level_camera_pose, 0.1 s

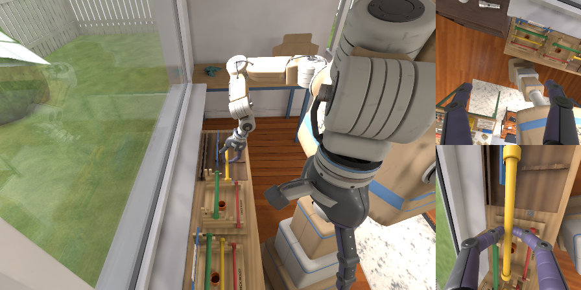R 12 759 736, -35 94 0, 94 35 -1, 9, tips 0 -13 146, 0 13 146. L 129 338 167, 0 100 0, -30 0 95, 126, tips 0 75 146, 0 -74 147. Base. Camera 1800, -3 67 75, 100 4 0
R503690434465594500594535499009t500500500i500500500 L532585292500600500470500595126t500500500i500500500 B500500500

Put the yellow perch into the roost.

R503689420463593500593536498000t500511495i500483492
